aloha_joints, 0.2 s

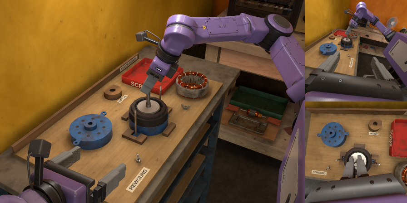R joints 124 58 76 110 64 96 16, 542 -228 147, 43 5 -90, 10 -99 0, 11. L joints 143 54 36 95 37 -84 112, 492 158 220, -11 -95 -28, -99 11 3, 94. Torso joints 618. Camera 243 531 682, 28 -76 -58, -93 -35 2
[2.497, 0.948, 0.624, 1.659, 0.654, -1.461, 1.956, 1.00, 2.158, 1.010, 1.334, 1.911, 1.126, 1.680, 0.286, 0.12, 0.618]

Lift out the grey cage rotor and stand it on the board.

[2.500, 0.952, 0.622, 1.663, 0.652, -1.460, 1.955, 1.00, 2.235, 0.970, 1.352, 1.845, 1.152, 1.762, 0.220, 0.00, 0.619]
